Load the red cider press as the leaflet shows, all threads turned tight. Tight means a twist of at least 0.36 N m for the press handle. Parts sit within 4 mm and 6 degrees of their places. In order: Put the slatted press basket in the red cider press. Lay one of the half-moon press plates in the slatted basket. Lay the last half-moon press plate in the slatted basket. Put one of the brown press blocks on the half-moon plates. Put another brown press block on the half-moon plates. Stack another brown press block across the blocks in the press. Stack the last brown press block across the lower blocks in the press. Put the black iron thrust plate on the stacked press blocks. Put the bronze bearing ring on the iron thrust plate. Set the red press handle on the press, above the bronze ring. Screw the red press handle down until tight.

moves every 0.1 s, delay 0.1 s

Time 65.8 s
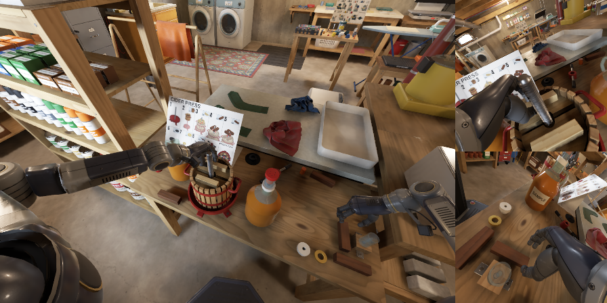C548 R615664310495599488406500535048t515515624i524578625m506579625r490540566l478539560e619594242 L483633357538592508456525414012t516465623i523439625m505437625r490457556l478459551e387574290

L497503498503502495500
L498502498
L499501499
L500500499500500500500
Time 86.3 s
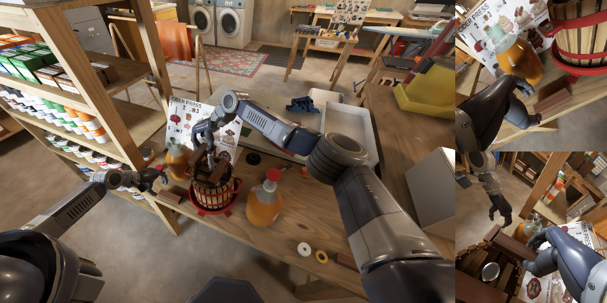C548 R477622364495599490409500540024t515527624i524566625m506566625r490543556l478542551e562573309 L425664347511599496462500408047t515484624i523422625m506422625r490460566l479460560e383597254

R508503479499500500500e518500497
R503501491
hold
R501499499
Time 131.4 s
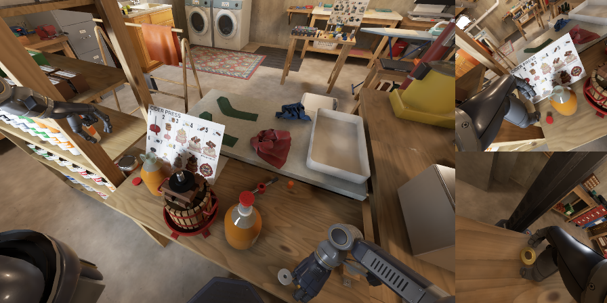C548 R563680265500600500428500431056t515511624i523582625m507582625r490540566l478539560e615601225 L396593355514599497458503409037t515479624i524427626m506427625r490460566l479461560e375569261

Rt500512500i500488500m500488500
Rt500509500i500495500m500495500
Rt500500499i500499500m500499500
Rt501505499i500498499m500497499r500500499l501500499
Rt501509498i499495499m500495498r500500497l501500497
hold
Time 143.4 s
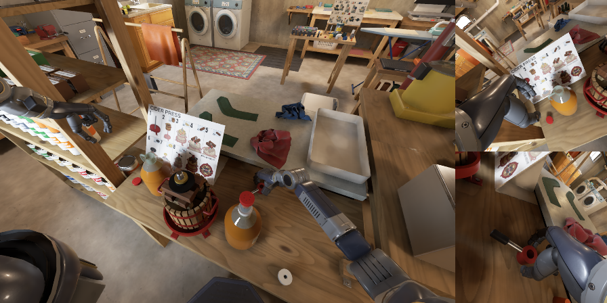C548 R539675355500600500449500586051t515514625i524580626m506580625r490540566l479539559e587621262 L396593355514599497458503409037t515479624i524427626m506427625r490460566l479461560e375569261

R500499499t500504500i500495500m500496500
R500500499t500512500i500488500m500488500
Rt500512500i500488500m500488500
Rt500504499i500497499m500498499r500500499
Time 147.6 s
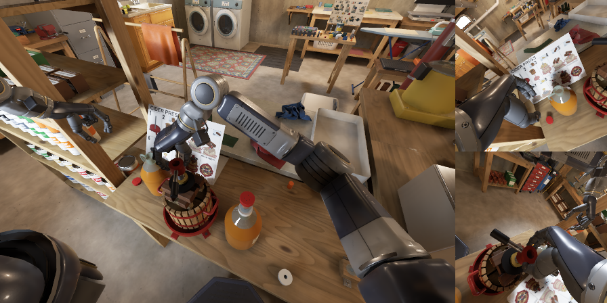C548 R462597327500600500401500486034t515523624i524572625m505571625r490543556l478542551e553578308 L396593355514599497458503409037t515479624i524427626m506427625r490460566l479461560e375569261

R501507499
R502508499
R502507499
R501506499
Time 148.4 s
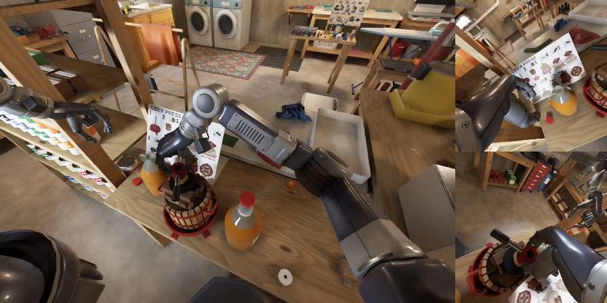C548 R462602327500600500401500486034t515523624i524571625m505571625r490543556l478542551e554581307 L396593355514599497458503409037t515479624i524427626m506427625r490460566l479461560e375569261

R500500498500522500500
R501500499500532500500e511499500
R501500499500538500500t503530491
R501500499501541500500
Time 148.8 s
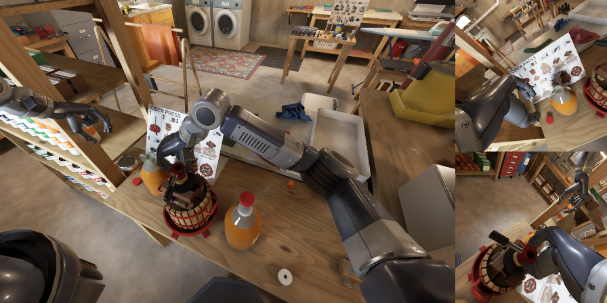C548 R462602327500600500405500530034t514522624i524571625m506571625r490543556l478542551e558581307 L396593355514599497458503409037t515479624i524427626m506427625r490460566l479461560e375569261

R500500499500542500500
R500500499500542500500
R500500499500540500500e480490503
R500500499500533500500
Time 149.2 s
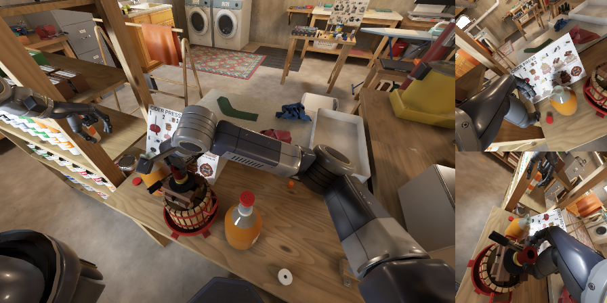C548 R462602327501600500434500575034t513522624i524571625m506572625r490543556l478542551e555579308 L396593355514599497458503409037t515479624i524427626m506427625r490460566l479461560e375569261

R501501499500525500500t504522494i499489498m500490497
R501500499500514500500t501508498i500496499m500497499
Rt500499500i500501500m500501500
Rt500498500i500502500m500502500
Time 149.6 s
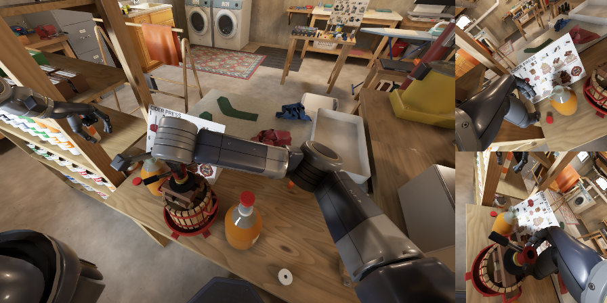C548 R462602327500600500460500592036t513521624i524572625m506572625r490543556l478542551e548577309 L396593355514599497458503409037t515479624i524427626m506427625r490460566l479461560e375569261

Rt500497500i500504500m500503500
Rt500497500i500504500m500504500
Rt501492500i500508500m500507500r500498503l501498503
Rt502494500i499506500r500497504l501497504
Rr500498507l500499503
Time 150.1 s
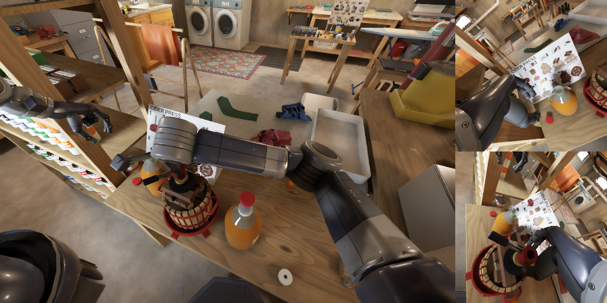C548 R462602327501600500460500592046t513516624i524577625m506577625r490543557l478542551e547577308 L396593355514599497458503409037t515479624i524427626m506427625r490460566l479461560e375569261

Rl501498503
R501498499r500499503l501498503
R501488500501500501500r500500502l501498503
R502477502503500501500r500500502l500500502
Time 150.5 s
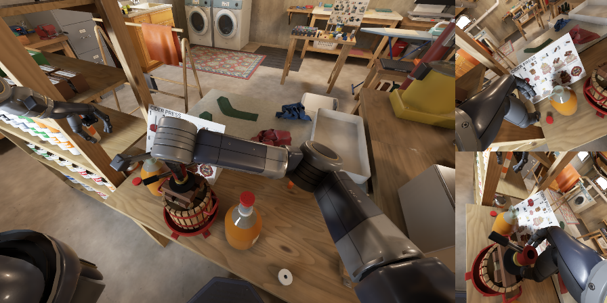C548 R462602327501600500460500592053t515513624i523581625m506581625r490540563l479539556e547577308 L396593355514599497458503409037t515479624i524427626m506427625r490460566l479461560e375569261

R505477507508500503500m501500500
R508483514512500506500r500500502l500501501
R509489517514500507500l500500501e521499501
R509492516514500506500l500500501e518500500
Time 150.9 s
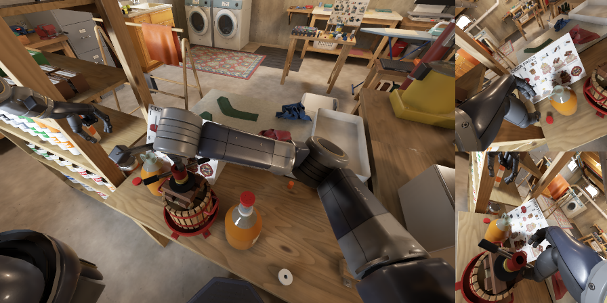C548 R464594331496599511460488591053t515512624i523581625m506581625r490540565l478539558e550574309 L396593355514599497458503409037t515479624i524427626m506427625r490460566l479461560e375569261

R506494511511500504500
R504497505506500503500
R502498502503500502500
hold
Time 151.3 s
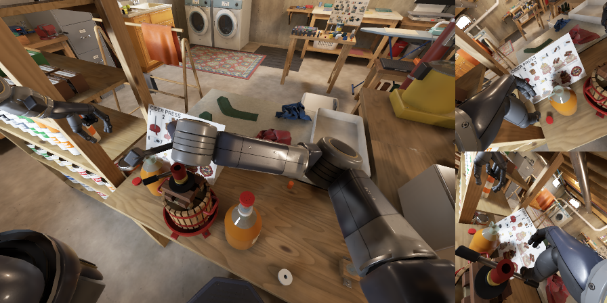C548 R466591337489596526461471588053t515512624i523581625m507581625r490540566l478539559e556575309 L396593355514599497458503409037t515479624i524427626m506427625r490460566l479461560e375569261

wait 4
R501500498
hold
hold
hold
Rt505503501i501504500m500501501
Rt531518499i501516499m500510502r500500505l501500502
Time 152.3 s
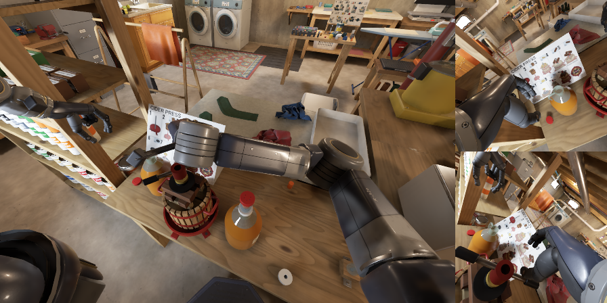C548 R466591338488596527462470587053t515512624i523581625m507581625r490540566l478539559e557575309 L396593355514599497458503409037t515479624i524427626m506427625r490460566l479461560e375569261

Rt551541486i502537491m499532501r499507532l500500513
Rt548561468i502548481m498559486r494547553l493522540
Rt519569455i502543475m498554480r493592534l481564537
Rt488556462r494592502l481582510
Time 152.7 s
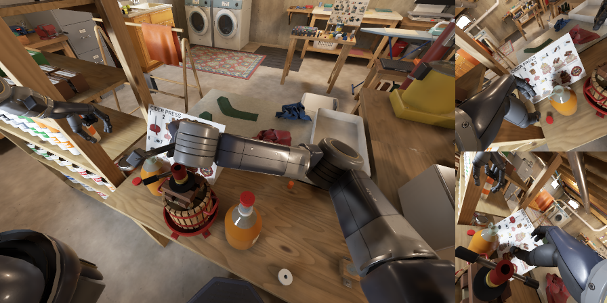C548 R466591338488596527462470587051t571560605i526625613m506627621r488563614l477546589e557575309 L396593355514599497458503409037t515479624i524427626m506427625r490460566l479461560e375569261

Rt484530479i501511490m499512490l485558490
Rt491510493i499500501m499502498l496518491
Rt499493505i493478519m499479513r500495503l499501498
Rt495479512i490445529m499432516r502457517l502483509
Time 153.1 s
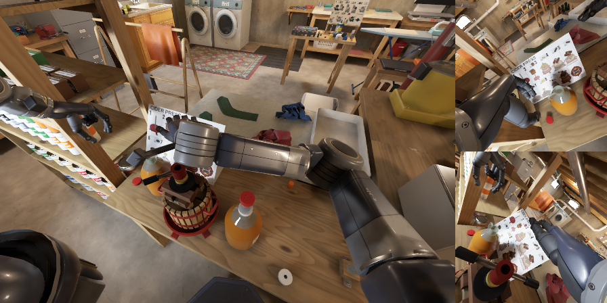C548 R466591338488596527462470587028t558602576i527642599m504648607r483639604l459617591e557575309 L396593355514599497458503409037t515479624i524427626m506427625r490460566l479461560e375569261

Rt484465512i492421522m501404483r505414498l511444507
Rt471456502i497431507m503423455r507414461l518426478
Rt471463494m502464454r506448451l515444460
Ri501487497l510479465
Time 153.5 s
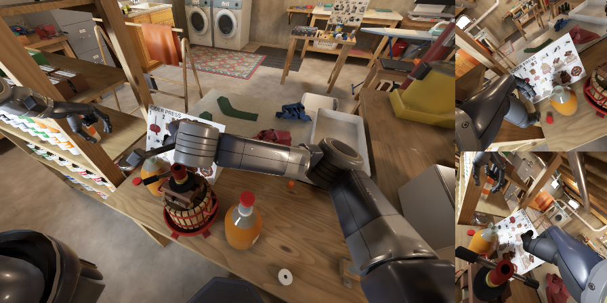C548 R466591338488596527462470587000t543570588i516563628m505551599r488554603l468559599e557575309 L396593355514599497458503409037t515479624i524427626m506427625r490460566l479461560e375569261

Rt491490496i500495499m500499492r500498490
Rt497496497i500498500r500500494l501500495
R501505499t498498498i500498499m500500499r500500495l500500496
R499515499
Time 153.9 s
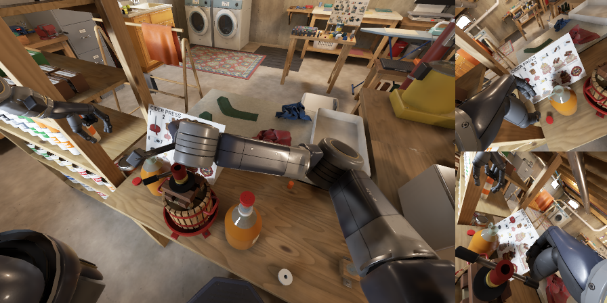C548 R466591338488596527462470587000t523545582i517550625m506544574r490540570l478538563e557575309 L396593355514599497458503409037t515479624i524427626m506427625r490460566l479461560e375569261

R499523499i500499500
R502525499t499500500
R509521496i500499500
R516511492e515508496
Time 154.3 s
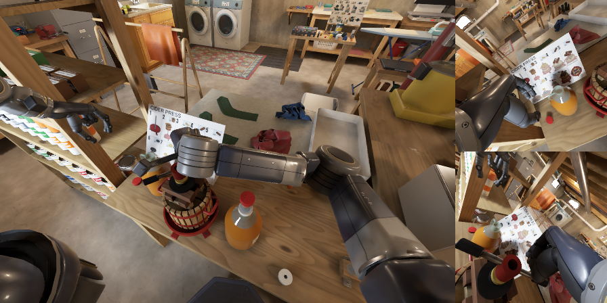C548 R466600338489596527462471588000t522544580i517548625m506544574r490540566l478538560e558580307 L396593355514599497458503409037t515479624i524427626m506427625r490460566l479461560e375569261

R521503482e518503497
R523501467e515504496
R513501457e501505498
R495500454e479502502
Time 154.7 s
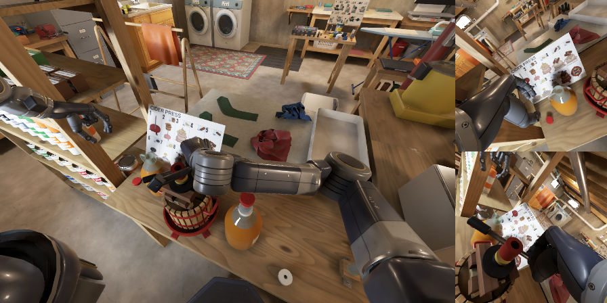C548 R473603330488595527462470587000t521545580i517552626m506544574r490540566l478538560e565584305 L396593355514599497458503409037t515479624i524427626m506427625r490460566l479461560e375569261

R475500462i500497499e461497505
R460500477
R456500498
R459500518i500498499
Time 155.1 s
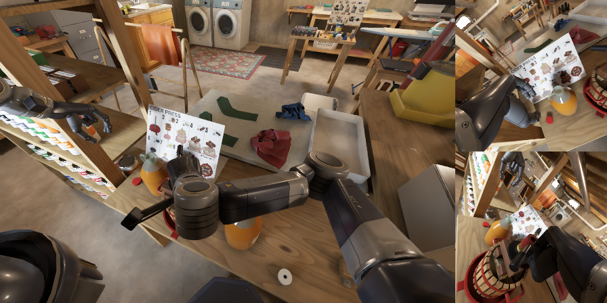C548 R462604315488596527462470587000t521545580i517547624m506544574r490540566l478538560e546583307 L396593355514599497458503409037t515479624i524427626m506427625r490460566l479461560e375569261

R474500534e488493501
R494500543i500501501e507493503
R516499542i499504502
R535499534
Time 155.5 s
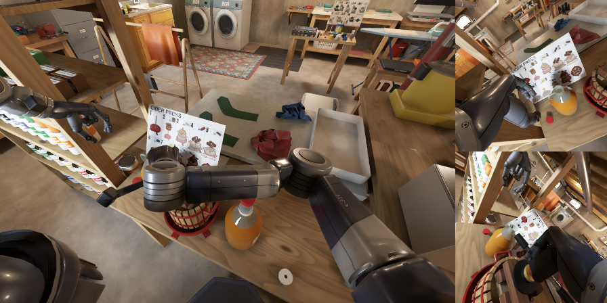C548 R454604330489596527461471588000t521544580i518544623m506544574r490540566l478538560e548580308 L396593355514599497458503409037t515479624i524427626m506427625r490460566l479461560e376569261

R545500515i499504501
R547500494e543508495
R538500474e531506494
R523500459i499503501e512505496
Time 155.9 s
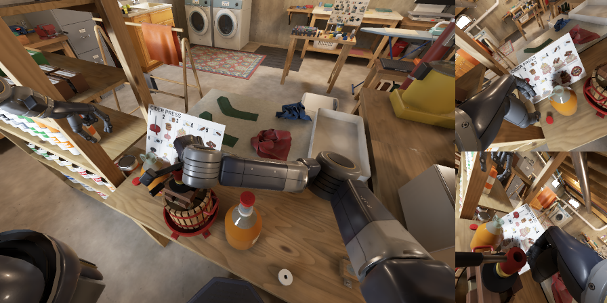C548 R469604335488595527462470587000t521544580i517549625m506544574r490540566l478538560e562583306 L396593355514599497458503409037t515479624i524427626m506427625r490460566l479461560e375569261

R502500454i499503501e489502501
R481500458
R464500472i500498499
R454500489i501496499
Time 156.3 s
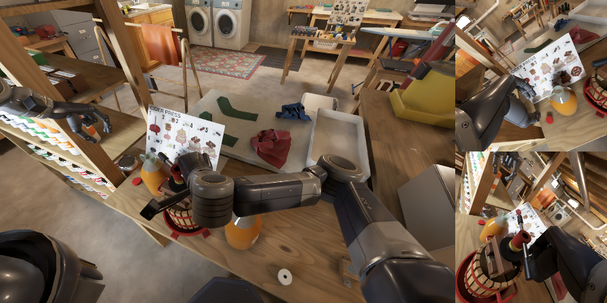C548 R471604318488595528462470587000t521544580i516555627m506544574r490540566l478538560e558585306 L396593355514599497458503409037t515479624i524427626m506427625r490460566l479461560e375569261

R457500510i501496499e465492501
R468500529i501497499e481491501
R487499541i500497499e500494502
R508500544i500497499e517498502
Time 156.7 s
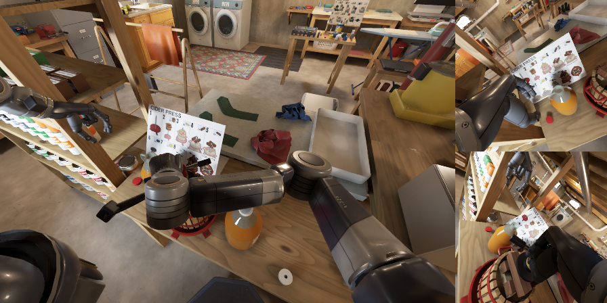C548 R454605322489596527462471588000t521544580i517548624m506544574r490540566l478538560e544582307 L396593355514599497459503409037t515479624i524427626m506427625r490460566l479461560e376569261

R527500537e533501502
R542500523
R547500502i500501500
R544499480i500502500
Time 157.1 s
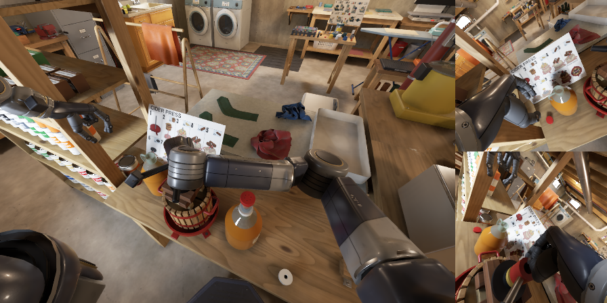C548 R465605337488596527462471588000t521544580i518545624m506544574r490540566l478538560e561584306 L396593355514599497458503409037t515479624i524427626m506427625r490460566l479461560e375569261

R529500463i500501500e520506495
R509500454i500501500e497502500
R488500456i499503501e473501503
R469501465i500497499e456498504
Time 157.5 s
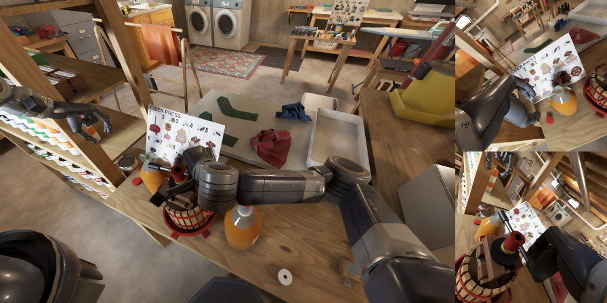C548 R474605324488595528462470587000t521544580i517549625m506544574r490540566l478538560e564586305 L396593355514599497458503409037t515479624i524427626m506427625r490460566l479461560e375569261

R459501483e453494503
R456500503i501494498e459493501
R464499522i500499500e474493500
R479500538i500499500e492493501
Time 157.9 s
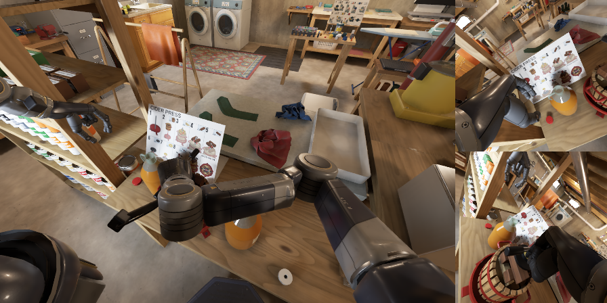C548 R456606318489596527462471588000t521544580i518545623m506544574r490540566l478538560e544583306 L396593355514599497458503409037t515479624i524427626m506427625r490460566l479461560e375569261

R499499544i500499499
R521499542
R537500528i500501500
R547500510e545506497
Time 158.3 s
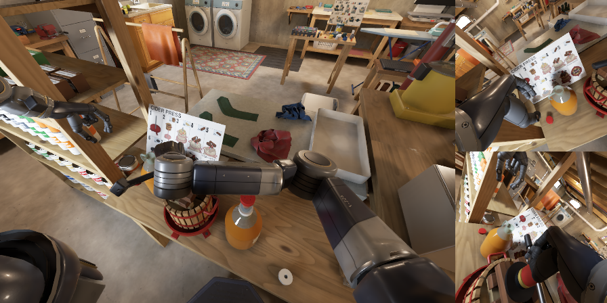C548 R456606334489596527461471588000t521544580i518541621m506544574r490540566l478538560e549583307 L396593355514599497458503409037t515479624i524427626m506427625r490460566l479461560e376569261

R545500494e540505495
R532500482e527506495
R517500482i499502501
Ri499502501
